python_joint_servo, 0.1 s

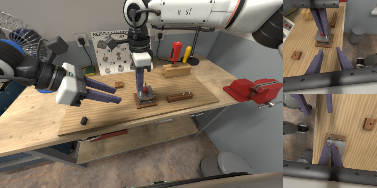R joints 115 16 -102 85 -66 88 -30, 466 -42 1047, 0 0 -100, 99 11 0, 8. L joints 63 50 -44 129 -91 75 4, 408 60 1070, 27 -66 -71, -93 -38 0, 47. Torso joints 362. Base. Camera 150 -10 1332, 69 -9 -72, -12 -99 0
right.servo_j([1.999, 0.282, -1.774, 1.486, -1.154, 1.535, -0.525])
right.gripper.move(0.008)
left.servo_j([1.095, 0.881, -0.761, 2.258, -1.596, 1.304, 0.070])
left.gripper.move(0.047)
torso.move(0.362)
base.move(0.000, 0.000, 0.000)

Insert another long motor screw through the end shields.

right.servo_j([1.996, 0.286, -1.777, 1.493, -1.159, 1.529, -0.524])
right.gripper.move(0.000)
